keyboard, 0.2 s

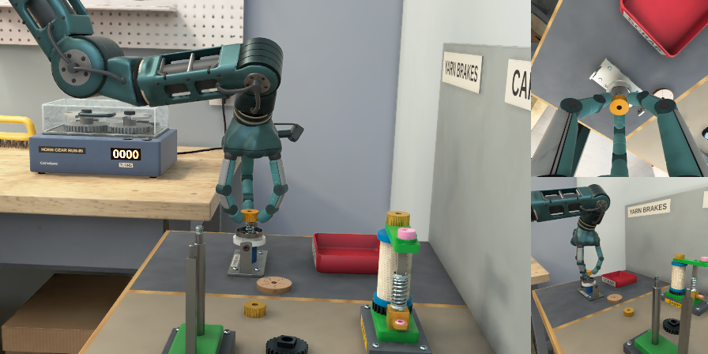R -17 276 1075, 0 100 0, 14 0 -99, 27, tips 0 -22 153, 19 11 153, -19 11 153. Camera 365, 1 20 98, 100 -3 0

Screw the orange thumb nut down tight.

> a1 s1 e20 x17 thumb 0 11 -4 index -6 -4 -5 middle 12 -7 -5
